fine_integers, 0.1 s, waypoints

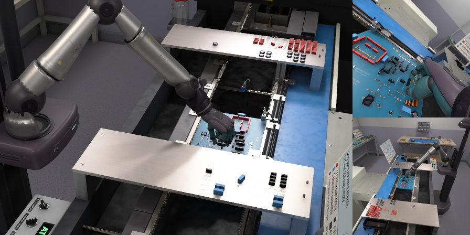R 605 257 177, 3 0 -100, 100 0 3, 14, tips 15 27 124, 15 67 125, 7 44 66, -10 41 59, -21 40 54. Base. Camera 826 -1076 1196, -22 79 -57, 96 28 1
60477,25699,17710,22050,22135,363,1360,1498,2666,12417,1536,6691,12538,675,4362,6607,-986,4079,5947,-2132,3990,5393,0,0,0

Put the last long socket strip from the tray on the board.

60421,25891,16910,22114,22051,301,0,1536,3302,12263,1621,6057,12358,670,4363,6599,-998,4101,5929,-2092,3988,5382,12,-51,0
